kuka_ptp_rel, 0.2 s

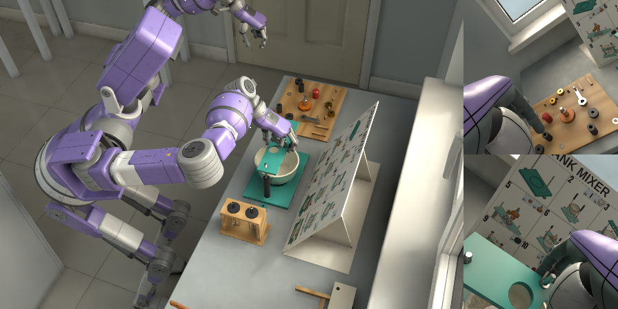R joints 140 8 -96 97 68 -91 101, 535 74 159, 1 0 -100, 98 -19 1, 54, tips 15 12 124, 24 81 126, 6 81 126, -10 42 56. L joints 127 101 -61 116 96 -82 12, 402 428 253, 0 0 -100, -100 9 0, 18, tips 15 -24 124, 15 -70 125, 6 -43 74, -10 -40 66. Torso joints 306. Base. Camera 696 -943 1287, -20 63 -75, 98 20 -8

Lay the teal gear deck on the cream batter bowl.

R: PTP_REL {A1 -1.31, A2 -0.04, A3 -0.85, A4 0.39, A5 -1.39, A6 0.56, A7 0.87}
R: GRIP(38.8)
L: GRIP(18.1)
